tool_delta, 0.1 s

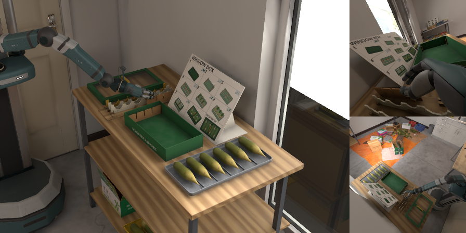R -125 1261 2212, 77 43 47, 51 1 -86, 14, tips 15 32 124, 23 62 126, 6 62 125. Base. Camera 2199, 0 54 84, 100 0 0

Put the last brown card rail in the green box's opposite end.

R496500502500501500501t500500500i500500500
